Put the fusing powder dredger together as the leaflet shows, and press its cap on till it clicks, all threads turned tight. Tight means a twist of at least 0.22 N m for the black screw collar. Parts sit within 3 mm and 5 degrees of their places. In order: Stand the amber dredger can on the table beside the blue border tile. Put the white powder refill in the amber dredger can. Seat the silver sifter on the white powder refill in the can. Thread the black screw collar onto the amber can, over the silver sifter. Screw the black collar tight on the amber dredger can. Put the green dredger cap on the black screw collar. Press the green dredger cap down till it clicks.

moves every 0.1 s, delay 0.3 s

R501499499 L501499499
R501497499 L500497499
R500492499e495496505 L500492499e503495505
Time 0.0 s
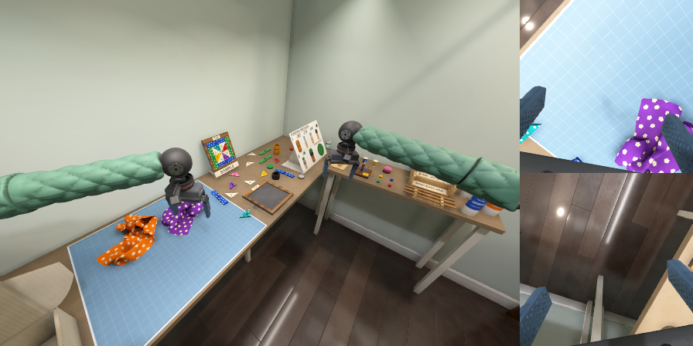C534 R590612419500600500400500509110e664563316 L439615363500600500400500509110e326563307

R500485499e495489505 L500485499e503488505
R500478498e495484505 L501478498e503484505
R501474498e495481505 L501474498e503482505
R501473499e495479506 L501473498e503479505
R501477499e495481506 L500477499e503481505
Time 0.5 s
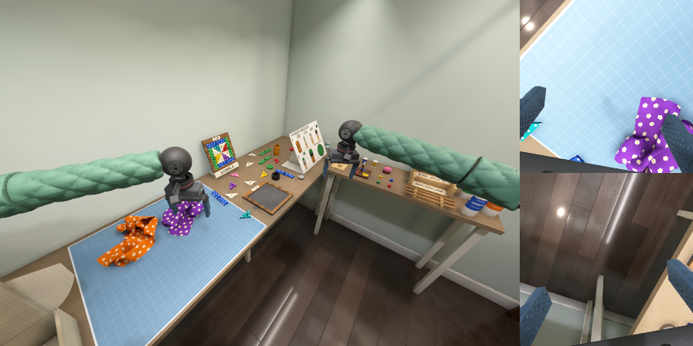C534 R590611419500600500400500509110e664562316 L439614363500600500400500509110e326563307

R500483499e495486506 L500482499e504485505
R500484499e495487505 L501483499e504486505
R500478499e495482505 L501478499e504482505
R501474498e495479505 L501475499e503478505
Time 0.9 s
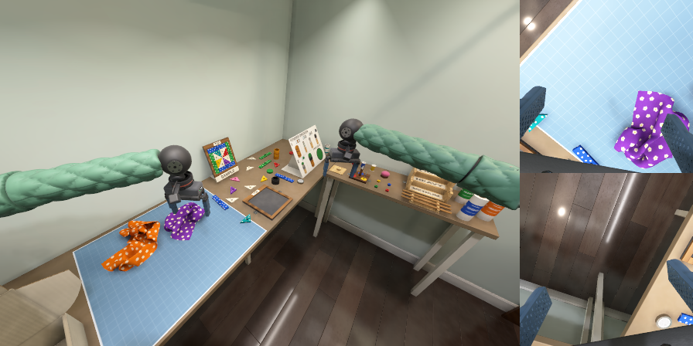C533 R590610419500600500400500509110e664561316 L439612363500600500400500509110e326562307

R501476498e495479505 L500476498e503479505
R501478498e495481506 L500477498e504481505
R500478499e495482506 L500478499e504482505
R500478499e495482506 L501478500e504481506
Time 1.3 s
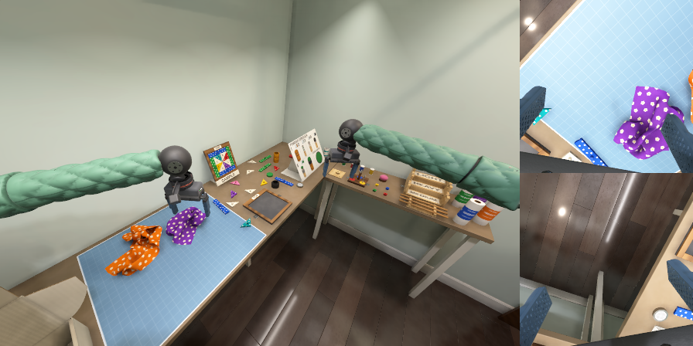C534 R590610419500600500400500509110e664562315 L439613363500600500400500509110e326563307

R500480499e495484506 L501480499e504483505
R501479499e495483506 L501479498e504482505
R501480499e495482506 L501481498e504481505
R501485498e495485505 L500485499e503484505
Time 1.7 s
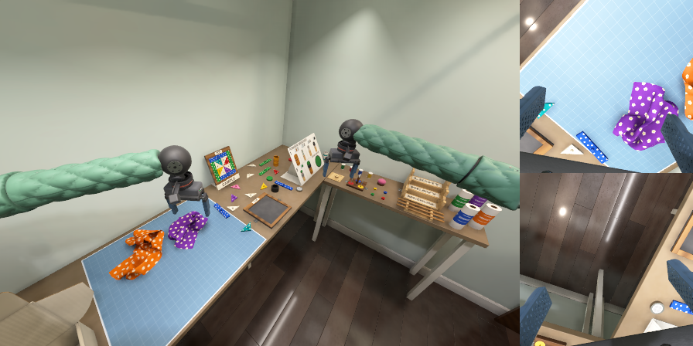C533 R590610419500600500400500509110e664562316 L439613363500600500400500509110e326562307

R501492498e495494505 L500491499
Re495500505
hold
hold
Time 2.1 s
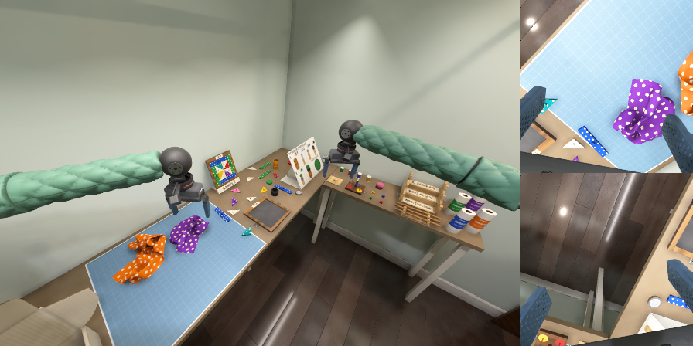C533 R590611419500600500400500509110e664562315 L439614363500600500400500509110e326563307

hold
L501498498
R500498498
B502499500
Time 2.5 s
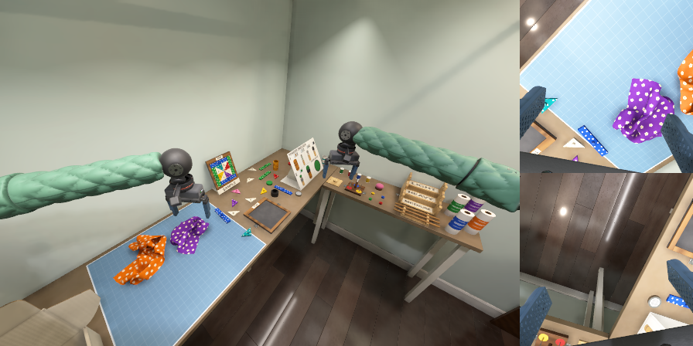C534 R590612419500600500400500509110e664563315 L439615363500600500400500509110e326563307

B504497501
B506496502
B507495502
B509494502
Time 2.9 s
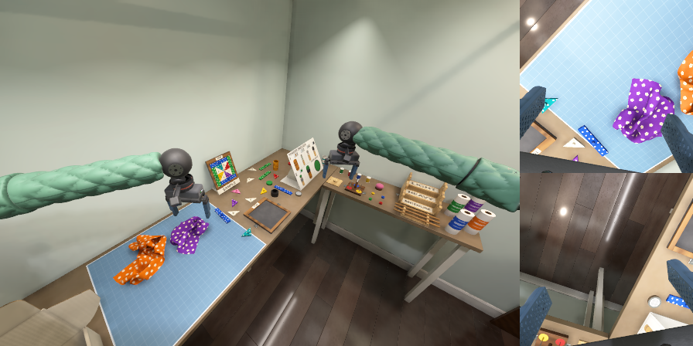C533 R590612419500600500400500509110e664563316 L439615363500600500400500509110e326563307

B511492502
B513491503
B514490504
B516489504
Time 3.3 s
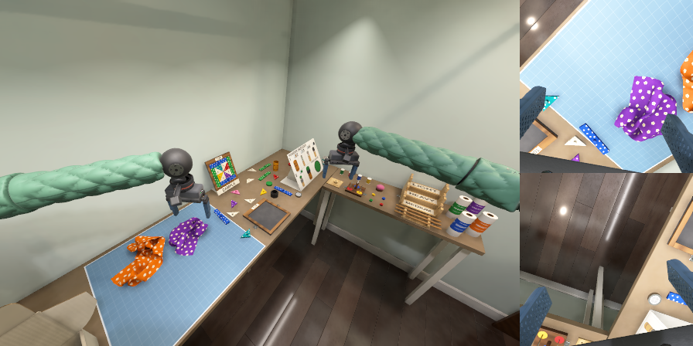C533 R590612419500600500400500509110e664563316 L439615363500600500400500509110e326563307

B517488504
B519486504
B521485505
B522485505
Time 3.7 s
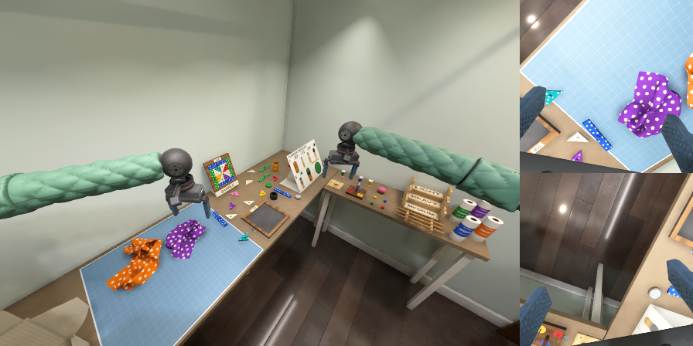C533 R590612419500600500400500509110e665563317 L439615363500600500400500509110e326563308

B524484506
B525482506
B526482506
B527481506
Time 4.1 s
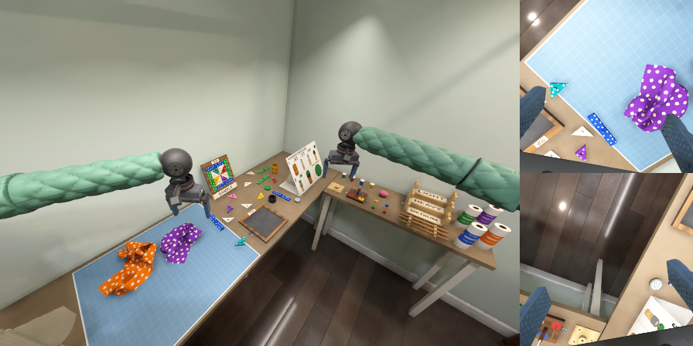C533 R590612419500600500400500509110e664563316 L439615363500600500400500509110e326563307

B529480507
B530479507
B531479507
B531478507
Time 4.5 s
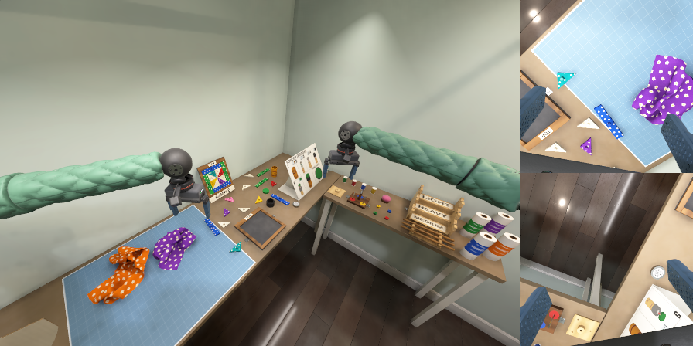C533 R590612419500600500400500509110e664563315 L439615363500600500400500509110e326563307

B533477508
B533477508
B533477508
B534477508
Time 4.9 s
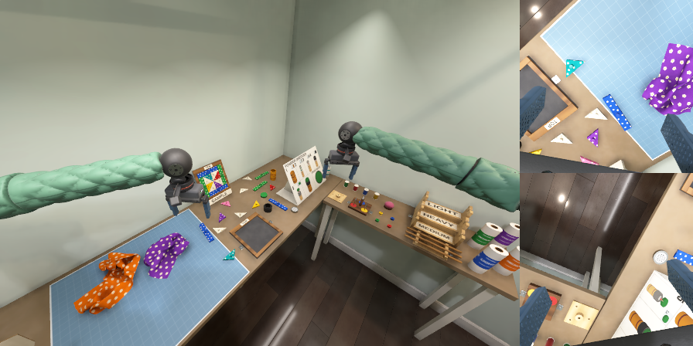C534 R590612419500600500400500509110e664563315 L439615363500600500400500509110e326563307

B535476508
B534476508
B535475508
B535476508
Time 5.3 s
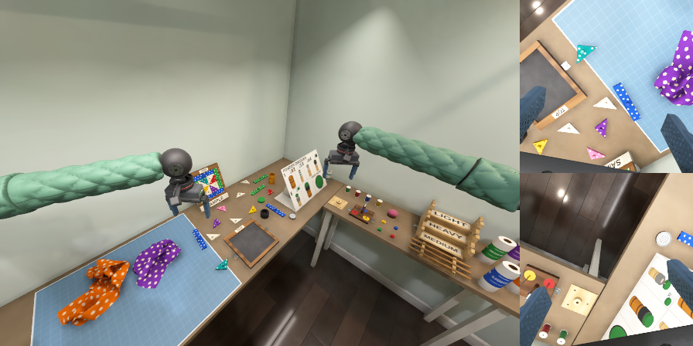C533 R590612419500600500400500509110e664563315 L439615363500600500400500509110e326563307

B535476508
B536476509
B535475509
B534476508
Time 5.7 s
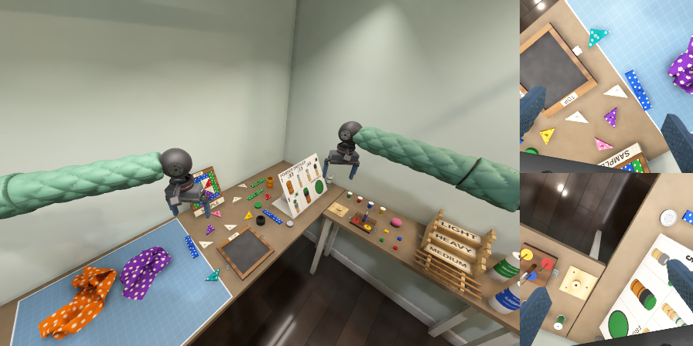C534 R590612419500600500400500509110e665563317 L439615363500600500400500509110e327563308

B535476508
B534477508
B534476508
B532477508
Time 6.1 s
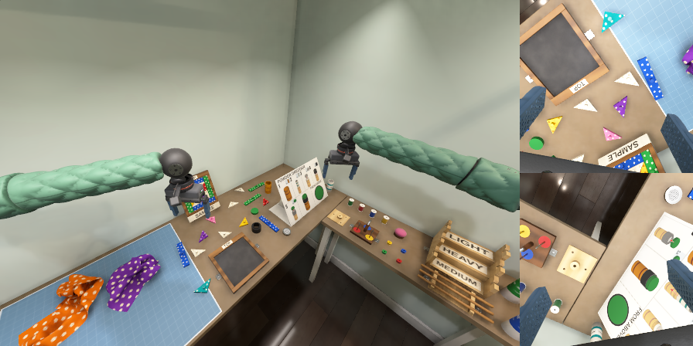C534 R590612419500600500400500509110e664563315 L439615363500600500400500509110e326563307

B533477508
B532478507
B531479507
B529480507
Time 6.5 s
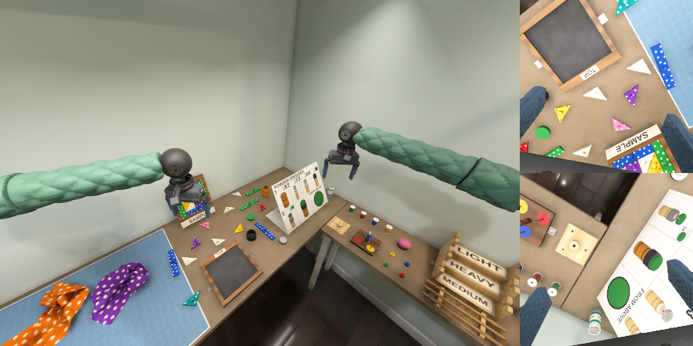C534 R590612419500600500400500509110e665563317 L439615363500600500400500509110e327563308

B529480507
B528480506
B526482506
B525483506
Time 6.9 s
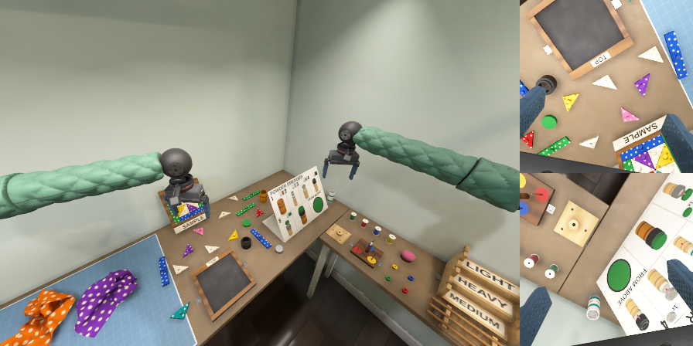C534 R590612419500600500400500509110e664563315 L439615362500600500400500509110e325563306

B524484506
B522484505
B520485505
B520486505
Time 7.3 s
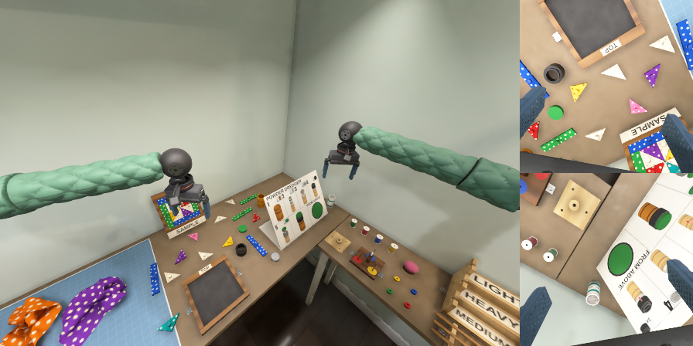C534 R590612419500600500400500509110e664563315 L439615362500600500400500509110e325563307

B518488504
B516489504
B514490504
B513491503
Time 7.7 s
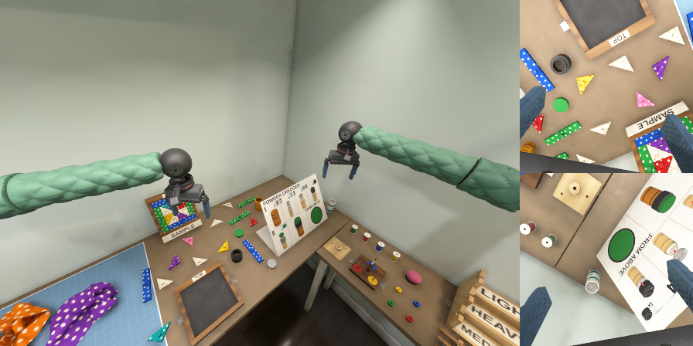C534 R590612419500600500400500509110e664563315 L439615362500600500400500509110e325563306

B511492502
B509494502
B507495502
B506496501
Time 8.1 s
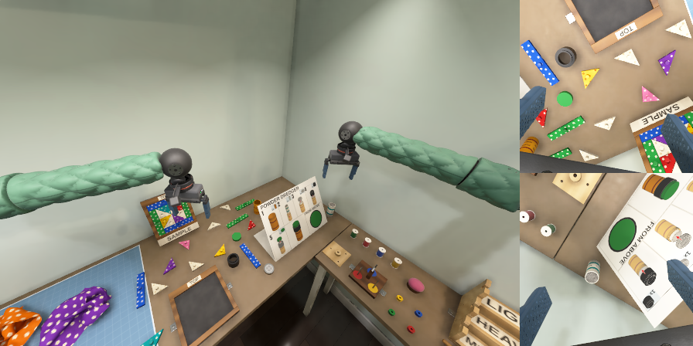C534 R590612419500600500400500509110e664563315 L439615362500600500400500509110e325563306

B504497501
hold
hold
hold
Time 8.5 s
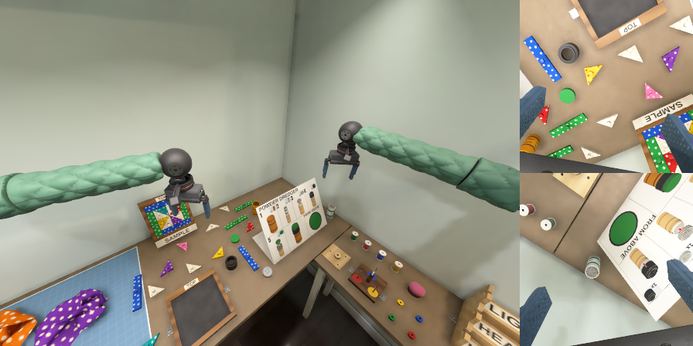C534 R590612419500600500400500509110e664563315 L439615362500600500400500509110e325563306

R502505501500503500500 L505503505
R504514505500506500492 L510509514500500500496
R508526509500510500500 L518517526
R510534512500513500487 L524523535500500500492
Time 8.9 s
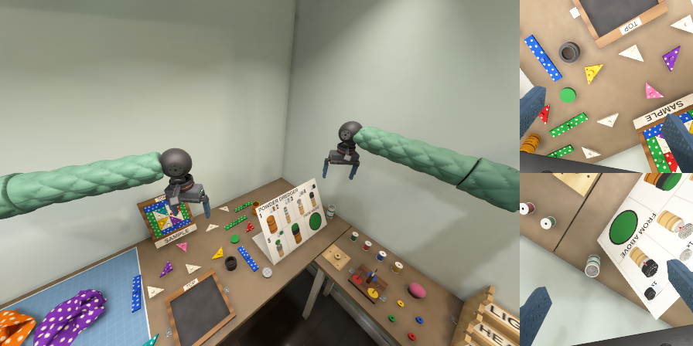C534 R590612419500600500400500509110e664563315 L439615362500600500400500509110e325563307

R512539515500516500500 L528527539
R512542515501517500494e488518510 L528528540501500500497e533516538
R512541514501518500500e487518510 L527527538
R512540513501517500493e486520510 L527526538501500500497
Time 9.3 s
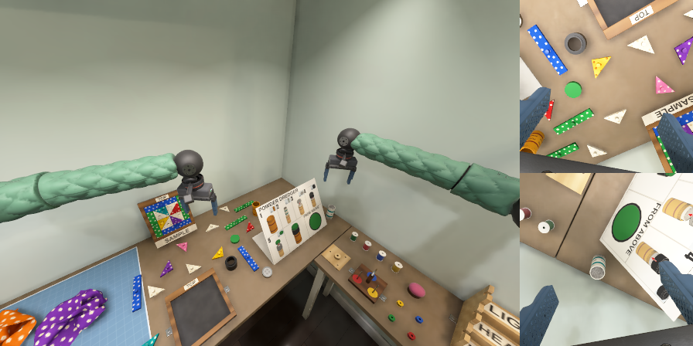C533 R593622423500600499403500522096e663568317 L445622373500600499400500509102e333567317

R511541514501517500500e483522512 L527526539
R511543515500518500494e480524514 L527527540501500500496
R512542516500518500500e479523514 L527527541
R512542515501517500495e478522516 L527528541501500500497
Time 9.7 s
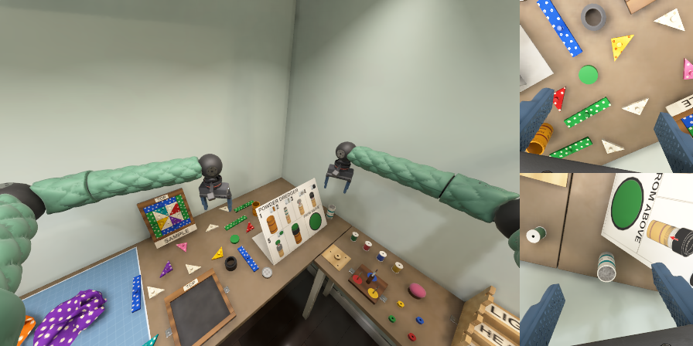C534 R597640429500600500411500546083e659575318 L456634390500600499400500509096e345573330

R511539514501516499500 L528528541
R509534512501515499500 L528527540501500500497
R506525509501511500500 L527527540
R505516505501507500500 L526526540501500500496
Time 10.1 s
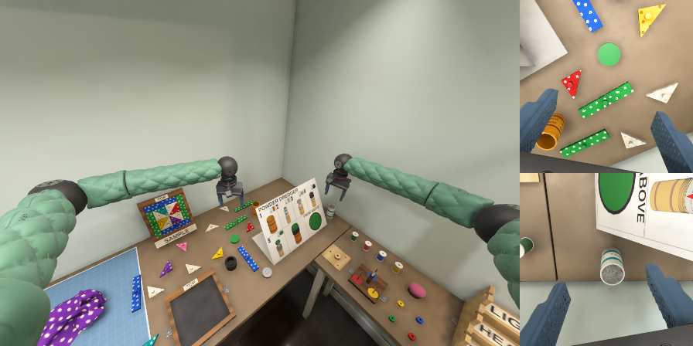C534 R602656435500600499424500565072e654582321 L466644405500600499400500509089e360579342

R502506502 L527527540e552515523
R500500499500501500497 L527527541501500500497e555514522
L525525539e556515520
L523524536e555515517
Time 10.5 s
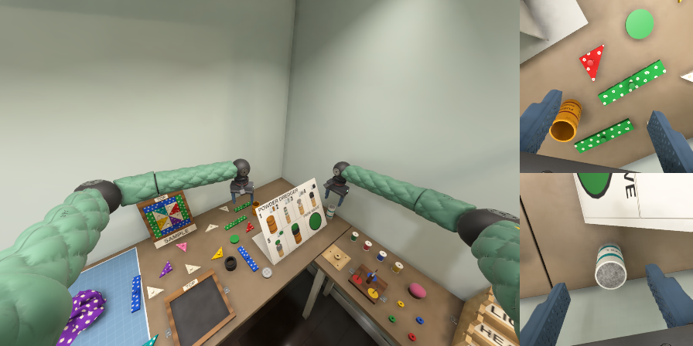C534 R605670440500600500438500578072e649588322 L478657422500600499400500509082e376586351

L517518527
R499498499 L511511518
L504504508501500499500
hold
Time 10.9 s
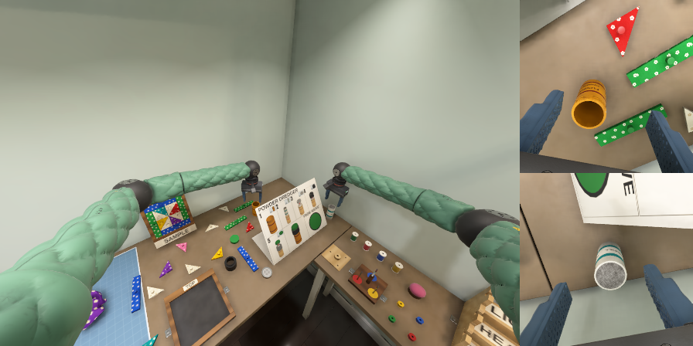C534 R605672440500600500439500579069e649589323 L489668439499600499400500509079e396591358

L498498499
hold
hold
hold
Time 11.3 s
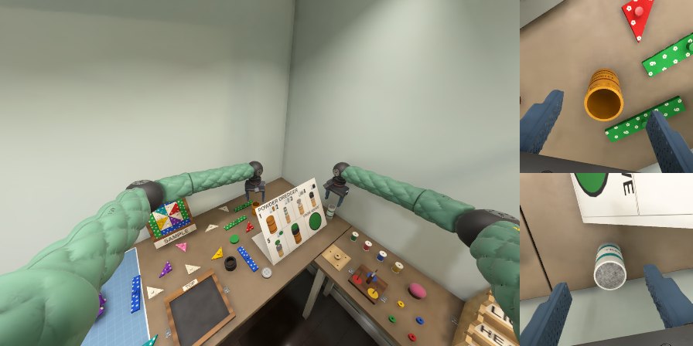C534 R605672440500600500439500579069e648589322 L493673446500600500400500509079e401592359

R499498499 L499498499
R498497498 L498497499
R498496498
hold
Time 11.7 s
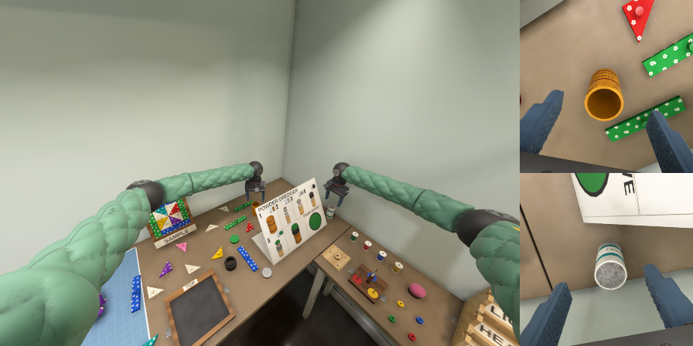C534 R605672440500600500439500579069e649589323 L493673446500600500400500509079e402593360

hold
hold
L500504502500500500494
L500511505500500500484
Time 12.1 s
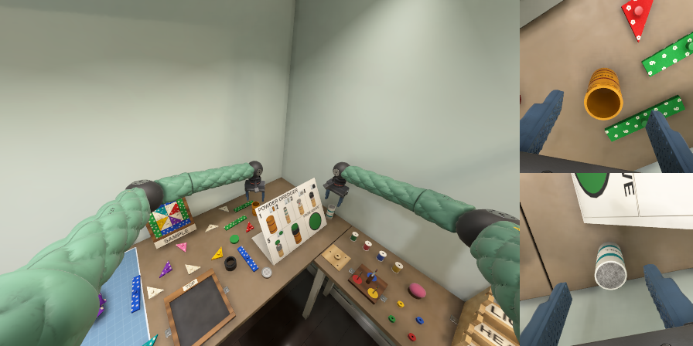C534 R605671440500600500439500579069e649588322 L493673446500600500400500509079e401592360

L500520508
L500525510500500500482
L499527507
L499523503e523512501
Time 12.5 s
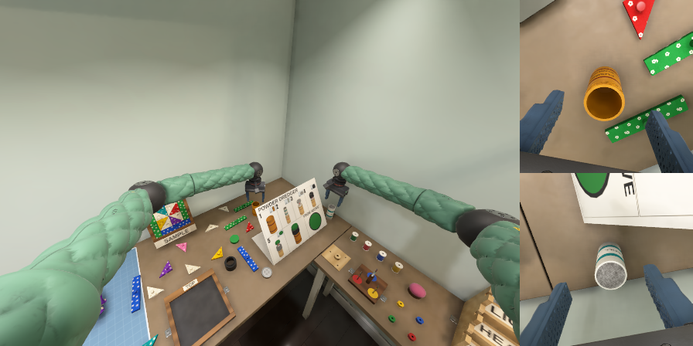C534 R605671440500600500439500579069e649589323 L493676448500600500400500509067e403593360

L499518500
L498512499
L499506498
hold
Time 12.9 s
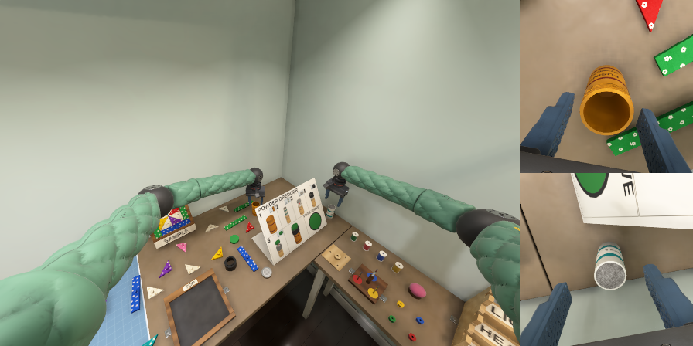C534 R605671440500600500439500579069e649588322 L493687451500600499400500509060e409598360

hold
L499498499501500500482
hold
L499498499500500500500
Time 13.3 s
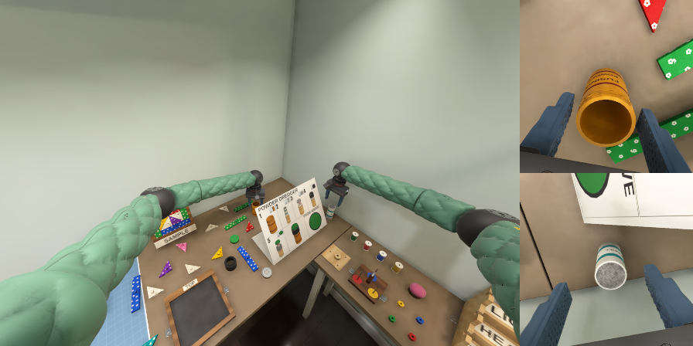C534 R605671440500600500439500579069e649588322 L493690451500600500400500509060e410600360

hold
hold
hold
L499498499500500500494
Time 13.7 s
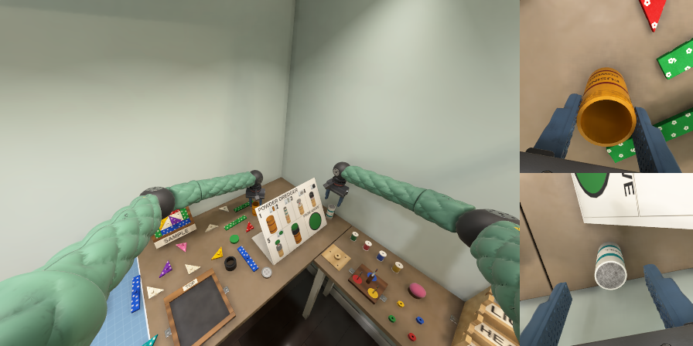C534 R605671440500600500439500579069e649588322 L493690451500600500400500509047e409600359

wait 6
L499488497
L499477495
L498463494
L497453491e495483504
L496447487e490479504
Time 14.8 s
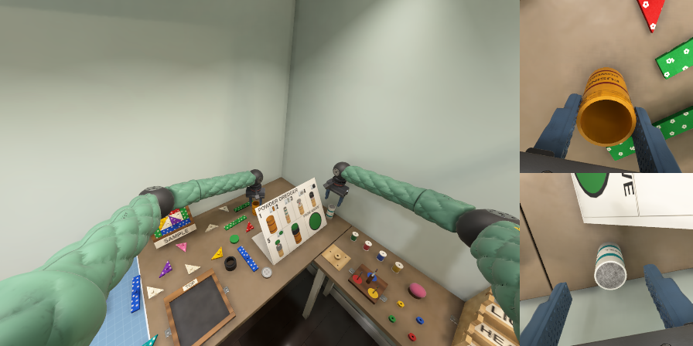C534 R605671440500600500439500579069e649588322 L493687450500600500400500509047e409599359

L493447481e485480502
L488456470e477485497
L483466460e469489491
L478481453
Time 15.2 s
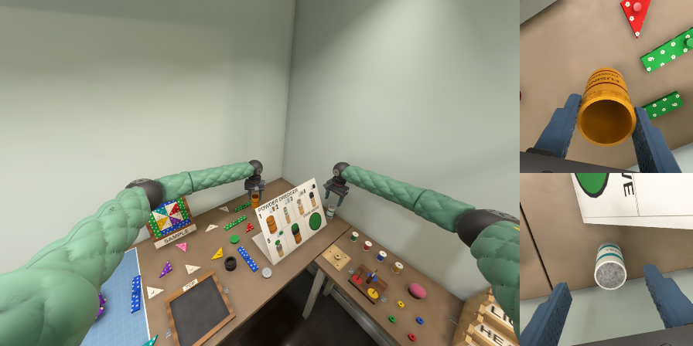C534 R605671440500600500439500579069e649588322 L492672447500600501400500509047e401591360

L477493449
L476501446
L477502448e468504481
L479505446e470504481
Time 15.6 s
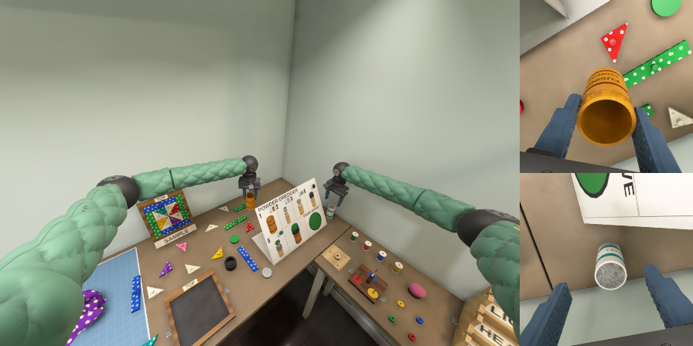C534 R605671440500600500439500579069e649588322 L485657430500600501400500509047e385585356

L483506444e473506481
L488508442e478508483
L494508442e483508485
L501510443e490510489
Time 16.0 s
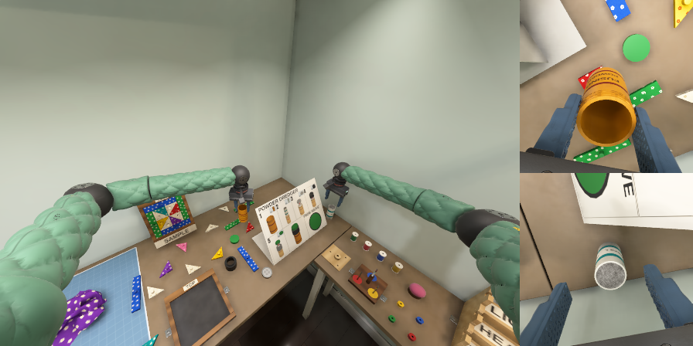C534 R605671440500600500439500579069e649589323 L477659408500600501400500509047e369586346

L506511445e495512492
L510513444e500515495
L513515445e502517496
L513518449e507518498
